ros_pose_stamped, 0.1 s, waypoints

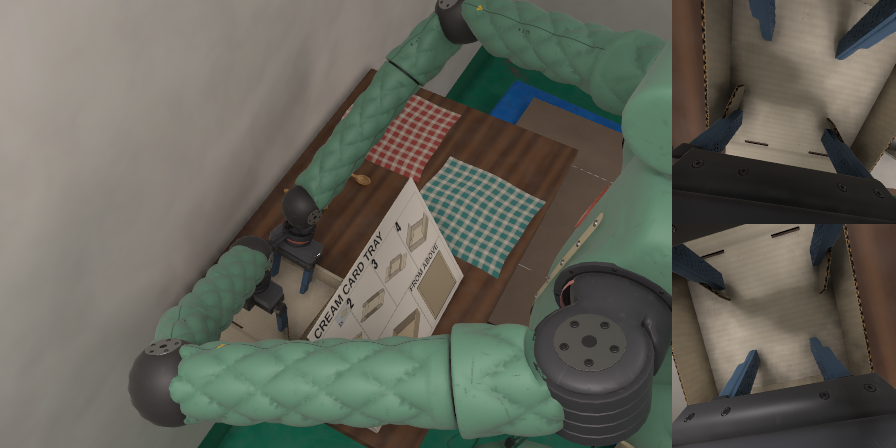R 702 -44 17, 3 31 -95, 100 -9 0, 70. L 712 62 25, 0 0 -100, -100 9 0, 110. Base. Camera 136 738 1534, 29 -51 -81, -87 -49 -1
right_pose: {position: {x: 0.7016, y: -0.0437, z: 0.0171}, orientation: {x: -0.729, y: -0.667, z: -0.115, w: 0.105}}
right_gripper: {position: 0.0700}
left_pose: {position: {x: 0.7118, y: 0.0624, z: 0.0254}, orientation: {x: 0.673, y: -0.739, z: 0.001, w: 0.001}}
left_gripper: {position: 0.1095}
base: {forward: 0.0000, left: 0.0000, turn_left: 0.000}

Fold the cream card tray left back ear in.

right_pose: {position: {x: 0.7016, y: -0.0451, z: 0.0099}, orientation: {x: -0.733, y: -0.663, z: -0.115, w: 0.102}}
left_pose: {position: {x: 0.7095, y: 0.0468, z: 0.0254}, orientation: {x: 0.673, y: -0.739, z: 0.001, w: 0.002}}
base: {forward: 0.0001, left: -0.0006, turn_left: 0.001}
